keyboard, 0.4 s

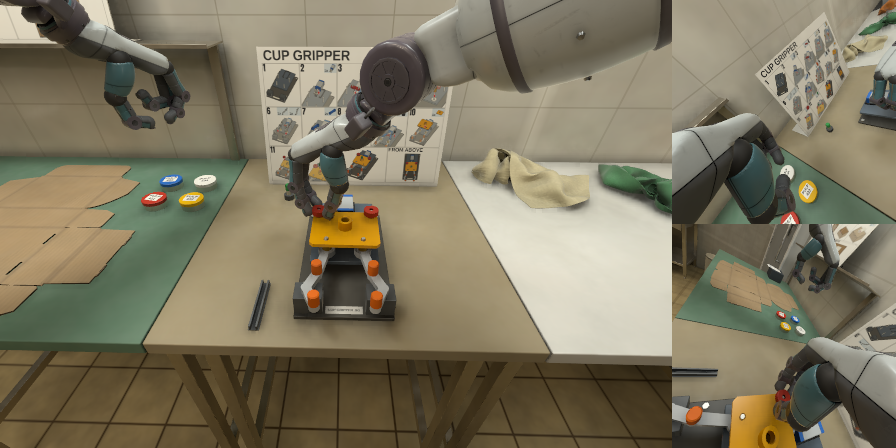R -28 300 456, 0 100 -1, -82 0 57, 14, tips 22 41 153, 34 76 155, 8 75 154. L -322 196 565, 0 100 0, -52 0 -85, 8, tips 24 -38 133, 26 -78 136, 8 -54 93. Base. Camera 391, 0 60 80, 100 0 0

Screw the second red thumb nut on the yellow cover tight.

R> d1 s1 e16 x14 thumb -1 0 1 middle 0 1 1 L> x1
